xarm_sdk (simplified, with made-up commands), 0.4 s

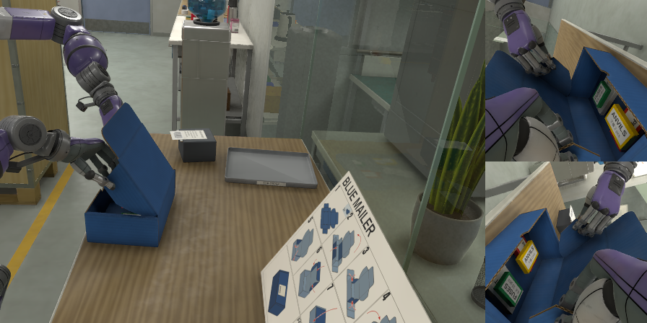R 525 -108 155, 67 -4 -74, 15 99 8, 0, tips 15 37 123, 20 49 125, 4 51 124, -13 53 122. L 528 110 152, 67 1 -74, -11 99 -8, 0, tips 15 -39 123, 21 -51 124, 4 -53 125, -12 -54 121. Base. Camera 778 -978 636, 3 90 -42, 100 0 8
right.set_servo_cartesian([525.1, -107.6, 154.8, 173.6, 41.8, 167.2])
right.set_gripper_position(0)
right.move_thumb(14.7, 37.5, 123.1)
right.move_index(20.2, 48.7, 124.7)
right.move_middle(4.2, 51.1, 124.3)
right.move_ring(-13.1, 52.6, 121.8)
left.set_servo_cartesian([527.6, 109.6, 151.6, -174.2, 41.8, -170.0])
left.set_gripper_position(0)
left.move_thumb(15.2, -39.1, 122.9)
left.move_index(21.0, -50.6, 124.1)
left.move_middle(4.3, -52.6, 124.7)
left.move_ring(-11.9, -53.9, 121.4)
base.move(0.0, 0.0, 0.0)

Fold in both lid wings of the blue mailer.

right.set_servo_cartesian([510.2, -111.4, 121.8, 172.8, 58.9, 169.6])
right.set_gripper_position(3)
right.move_thumb(19.1, 67.5, 107.6)
right.move_index(19.2, 29.6, 114.6)
right.move_middle(4.7, 43.3, 120.2)
right.move_ring(-11.9, 46.8, 119.5)
left.set_servo_cartesian([513.2, 115.6, 120.6, -172.6, 58.6, -171.2])
left.move_thumb(19.2, -66.1, 109.9)
left.move_index(19.0, -34.5, 115.1)
left.move_middle(4.4, -42.6, 118.7)
left.move_ring(-11.9, -47.1, 118.5)
base.move(0.1, 0.2, 0.0)
